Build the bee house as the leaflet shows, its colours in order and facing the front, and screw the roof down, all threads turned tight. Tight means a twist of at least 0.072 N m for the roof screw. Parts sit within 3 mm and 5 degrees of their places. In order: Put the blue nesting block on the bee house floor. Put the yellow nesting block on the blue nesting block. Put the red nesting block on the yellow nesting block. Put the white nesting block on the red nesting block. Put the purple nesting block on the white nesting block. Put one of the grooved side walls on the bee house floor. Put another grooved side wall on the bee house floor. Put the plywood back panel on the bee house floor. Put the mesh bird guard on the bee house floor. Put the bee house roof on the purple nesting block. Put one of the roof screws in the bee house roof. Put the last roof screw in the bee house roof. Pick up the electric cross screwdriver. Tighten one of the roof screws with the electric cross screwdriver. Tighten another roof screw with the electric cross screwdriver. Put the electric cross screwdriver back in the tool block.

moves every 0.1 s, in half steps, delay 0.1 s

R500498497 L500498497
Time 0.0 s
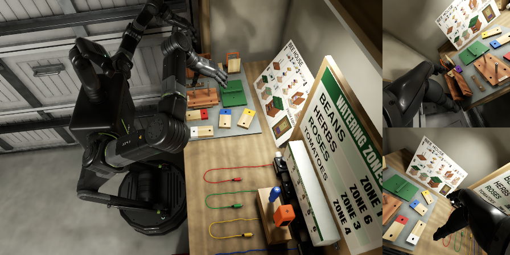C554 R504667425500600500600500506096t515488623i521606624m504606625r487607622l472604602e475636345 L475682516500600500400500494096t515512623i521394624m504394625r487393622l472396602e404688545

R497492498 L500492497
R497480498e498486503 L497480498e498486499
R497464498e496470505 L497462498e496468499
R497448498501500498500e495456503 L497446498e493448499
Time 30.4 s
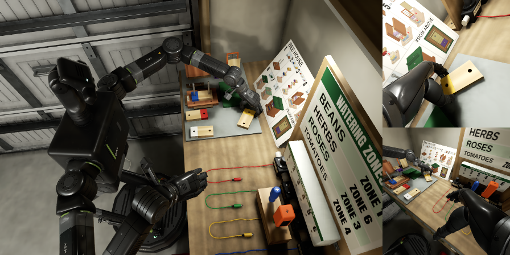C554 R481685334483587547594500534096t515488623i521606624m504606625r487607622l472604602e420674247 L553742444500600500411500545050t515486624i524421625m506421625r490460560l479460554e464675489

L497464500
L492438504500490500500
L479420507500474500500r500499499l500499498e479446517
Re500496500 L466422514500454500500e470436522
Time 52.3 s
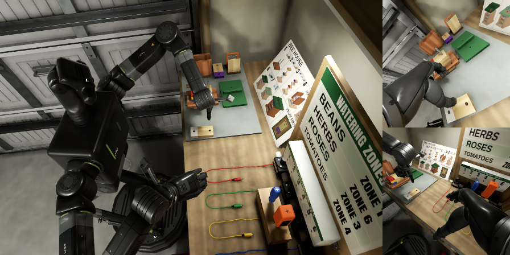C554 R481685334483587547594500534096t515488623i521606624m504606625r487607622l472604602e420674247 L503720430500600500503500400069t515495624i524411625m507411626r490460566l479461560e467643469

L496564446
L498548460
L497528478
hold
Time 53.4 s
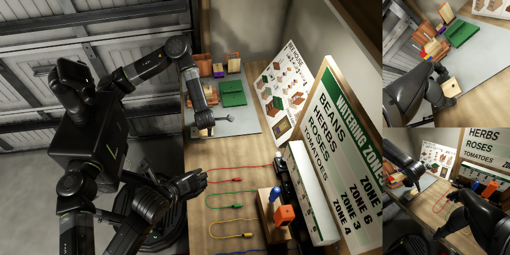C554 R481685334483586547594500534096t515488623i521606624m504606625r487607622l472604602e420674247 L503733419500600500503500400069t515495624i524411625m507411626r490460566l479461560e475651457

hold
hold
hold
L499516502
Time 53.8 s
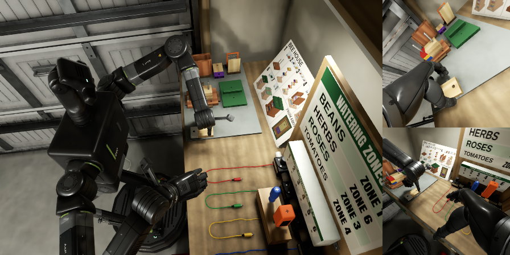C554 R481685334483586547594500534096t515488623i521606624m504606625r487607622l472604602e420674247 L502733419500600500503500400069t515495624i524411625m507411626r490460566l479461560e475651457

L499534502
L499544502
L499538502
L499524502500502500500
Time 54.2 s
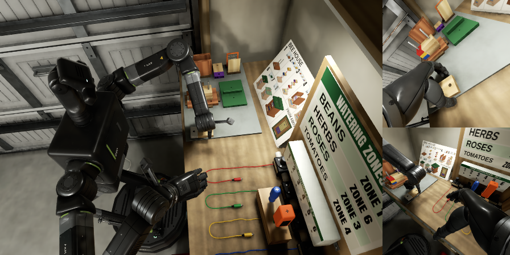C554 R481685334483586547594500534096t515488623i521606624m504606625r487607622l472604602e420674247 L503739419500600500503500400069t515495624i524411625m507411626r490460566l479461560e477655457

hold
hold
Lt500497500i500503500m500503500
Lt500491500i500509500m500508500
Lt500488500i500513500m500512500
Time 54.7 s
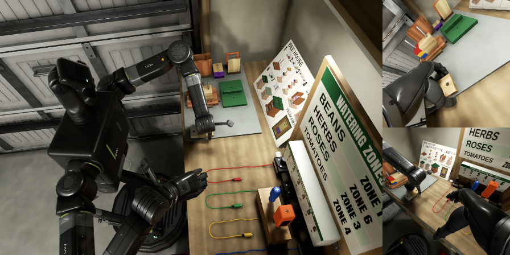C554 R481685334483586547594500534096t515488623i521606624m504606625r487607622l472604602e420674247 L503742419500600500502500400068t515495624i524412625m507411626r490460566l479461560e477657456

Lt500488500i500512500m500512500
Lt500494500i500508500m500513499
Lt501489499i499504499m499504498r500500499l500500499
Lt502475496i498509499m499508497r500500497l500500497
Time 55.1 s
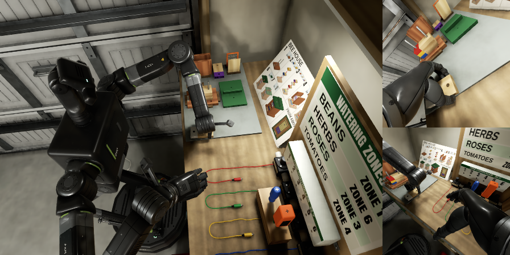C554 R481685334483586547594500534096t515488623i521606624m504606625r487607622l472604602e420674247 L503742419500600500502500400052t515489625i524422626m507422626r490460566l479461560e477656456

Lt503463491i498513497m499512495l501500497
Lt503466492i499515498r500500497
Lt502466491i499518496m500517495r500500497l501499497
Li499519497
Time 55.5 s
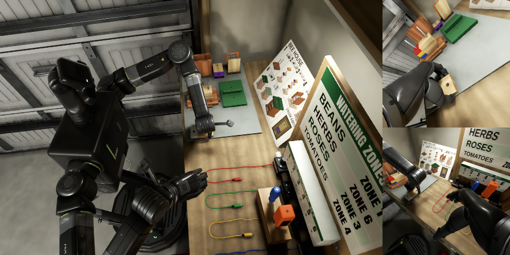C554 R481685334483586547594500534096t515488623i521606624m504606625r487607622l472604602e420674247 L503742419500600500502500400050t515486624i524421625m506420625r490460563l479461557e477657456

Lr500500497
Lr500500497l500500498
hold
L496486502r500499497l500500498
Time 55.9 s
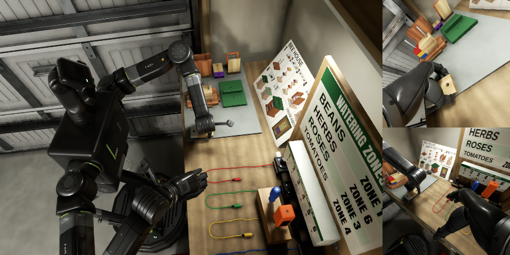C554 R481685334483586547594500534096t515488623i521606624m504606625r487607622l472604602e420674247 L503742419500600500502500400050t515486624i525421625m507421625r490460560l479460554e477657456

L498464503
L499436512e483458512
L499414524500498500500t503466492r500499499l500499499
L498404544500496500500
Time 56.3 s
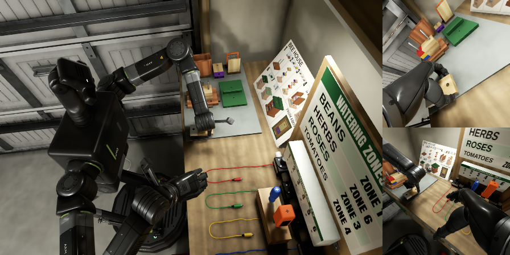C554 R481685334483586547594500534096t515488623i521606624m504606625r487607622l472604602e420674247 L503736419500600500502500400050t515486624i525421625m507421625r490459557l479460552e476653457

L498408567500496500500
L500414584500494500500t504466491r499499499l500499499
L501418590500494500500
L500422591500494500500
